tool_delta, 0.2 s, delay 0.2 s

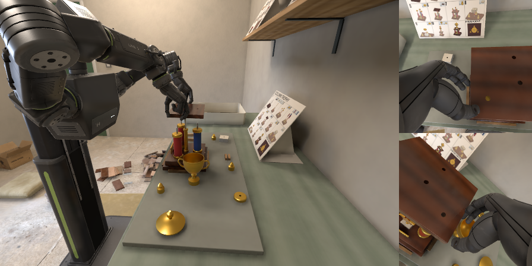R -88 189 637, -16 99 7, 99 16 -4, 36, tips 13 15 105, 19 64 105, 5 63 105, -8 34 56, -18 33 50. L -76 183 822, -17 84 -52, -85 -39 -35, 36, tips 13 -15 104, 20 -64 105, 5 -64 105, -8 -33 56, -18 -32 50. Base. Camera 440, 0 37 93, 100 0 0

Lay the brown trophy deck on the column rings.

R504499507497499499501t500500500i505501501m500500500r500499500l500500500 L498499509500501504485t499500501i502512498m500500500r500500500l500500500 B500500500
